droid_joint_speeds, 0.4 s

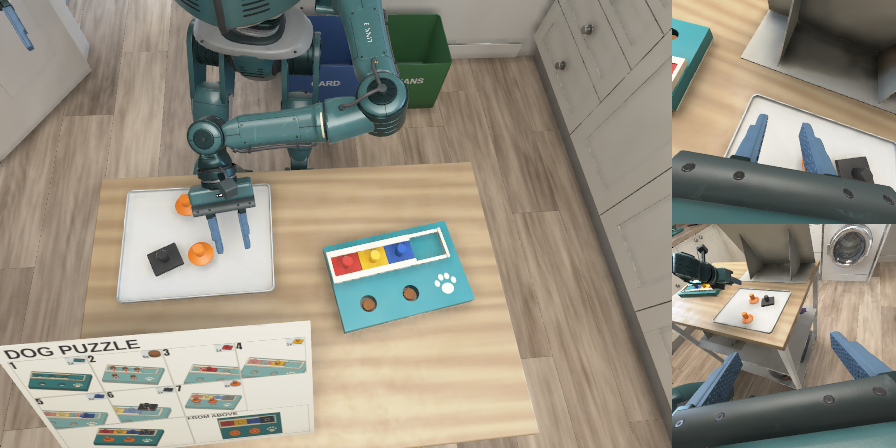R joints -32 42 74 131 -69 88 -30, 288 -392 243, 68 53 -51, 61 -79 0, 110. L joints 84 19 -99 100 -142 90 104, 550 68 94, 68 21 -71, 31 -95 1, 40. Torso joints 371. Base. Camera 833 237 876, -41 3 -91, -8 99 7

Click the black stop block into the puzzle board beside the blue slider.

[0.00, 0.00, 0.00, 0.00, 0.00, 0.00, 0.00, 0.00, -0.04, -0.52, 0.03, -0.46, -0.04, -0.29, -0.33, 0.64, 0.000, 0.000, 0.000, 0.000]
